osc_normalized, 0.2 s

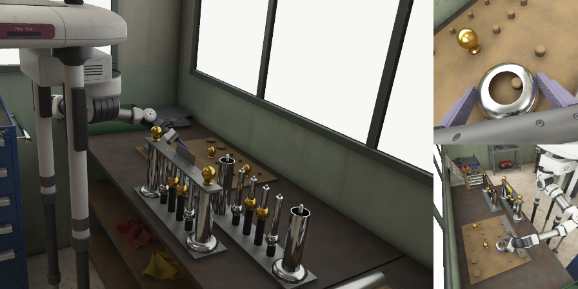R 693 171 848, 49 -59 -64, -76 -65 0, 98. Base. Camera -270 -1229 1563, 59 72 -36, 79 -60 9

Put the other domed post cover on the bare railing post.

[0.000, 0.000, 0.000, 0.000, 0.000, 0.000, -0.65, 0.000, 0.000, 0.000]
